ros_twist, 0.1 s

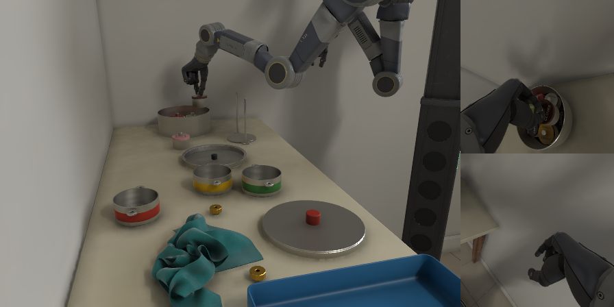R 354 -251 223, 4 -2 -100, 91 -42 4, 17, tips 15 25 124, 15 70 126, 6 43 74, -10 40 66, -21 39 59. L 672 102 149, 3 -1 -100, -94 33 -3, 3, tips 15 -32 125, 16 -56 126, 6 -45 64, -10 -42 57, -22 -41 52. Base. Camera -169 1228 404, 50 -80 -34, -85 -53 -3

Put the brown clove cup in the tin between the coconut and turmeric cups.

right_twist: {linear: {x: 0.000, y: 0.000, z: 0.000}, angular: {x: 0.00, y: 0.00, z: 0.00}}
right_gripper: {position: 0.017}
right_thumb: {thumb_x: 0.000, thumb_y: 0.000, thumb_z: 0.000}
right_index: {index_x: 0.000, index_y: 0.000, index_z: 0.000}
right_middle: {middle_x: 0.000, middle_y: 0.000, middle_z: 0.000}
right_ring: {ring_x: 0.000, ring_y: 0.000, ring_z: 0.000}
right_little: {little_x: 0.000, little_y: 0.000, little_z: 0.000}
left_twist: {linear: {x: 0.000, y: 0.000, z: 0.000}, angular: {x: 0.00, y: 0.00, z: 0.00}}
left_gripper: {position: 0.000}
left_thumb: {thumb_x: 0.000, thumb_y: 0.000, thumb_z: 0.000}
left_index: {index_x: 0.000, index_y: 0.000, index_z: 0.000}
left_middle: {middle_x: 0.000, middle_y: 0.000, middle_z: 0.000}
left_ring: {ring_x: 0.000, ring_y: 0.000, ring_z: 0.000}
left_little: {little_x: 0.000, little_y: 0.000, little_z: 0.000}
cmd_vel: {linear: {x: 0.000, y: 0.000}, angular: {z: 0.00}}
